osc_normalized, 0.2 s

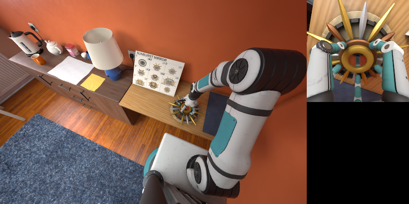R 478 129 58, 0 0 -100, 92 -39 0, 99, tips 0 -58 146, 54 -18 146, 33 47 147, -34 47 147, -55 -18 147. Base. Camera 4 215 830, 46 20 -87, 40 -91 0

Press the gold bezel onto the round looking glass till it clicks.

[-0.004, -0.004, 0.131, 0.000, 0.000, 0.000, -0.48, 0.000, -0.044, 0.003, 0.043, -0.012, 0.003, 0.028, 0.033, 0.000, -0.021, 0.036, 0.001, -0.042, -0.012, 0.001, 0.000, 0.000, 0.000]
